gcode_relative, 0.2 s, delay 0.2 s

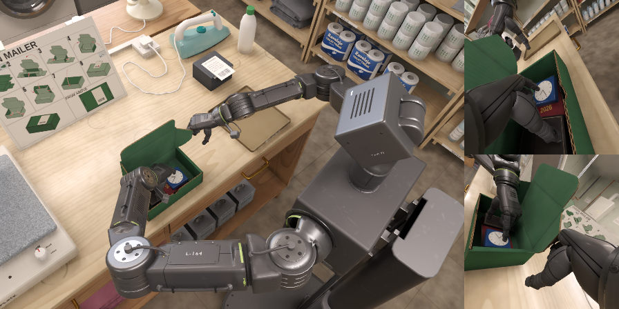R 545 -16 960, 15 25 -96, 71 64 28, 40, tips 13 3 105, 13 76 106, 5 37 62, -8 33 56, -18 33 50. L 519 137 896, 2 -6 -100, -27 96 -6, 59, tips 13 9 103, 13 -89 104, 5 -37 62, -8 -34 55, -18 -33 50. Base. Camera 49 502 1945, 31 -47 -83, -76 -65 9

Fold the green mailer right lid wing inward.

T1 G91 G1 X-0.1 Y19.7 Z3.1 A4.5 B2.3 C-5.5 S40.7
T2 G91 G1 X0.2 Y-0.3 Z-0.1 A0.0 B0.0 C0.0 S44.8
